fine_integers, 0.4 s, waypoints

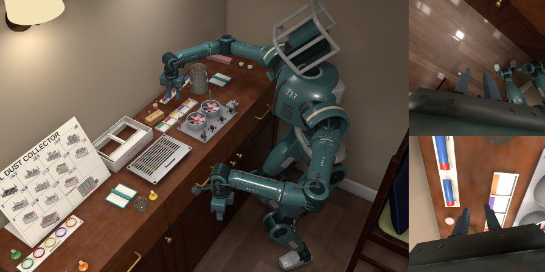R 513 -408 60, 0 1 -100, -85 53 1, 32. L 481 355 107, 0 0 -100, -45 -89 0, 29. Base. Camera 705 1220 1359, -14 -70 -70, -97 23 -4
51336,-40811,5978,-15270,27423,118,3162,48069,35453,10745,30553,-7219,59,2870,0,0,0

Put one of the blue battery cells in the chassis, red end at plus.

54428,-47477,4243,-11796,29037,39,3162,48094,35460,10720,30552,-7218,47,2870,8,20,-3
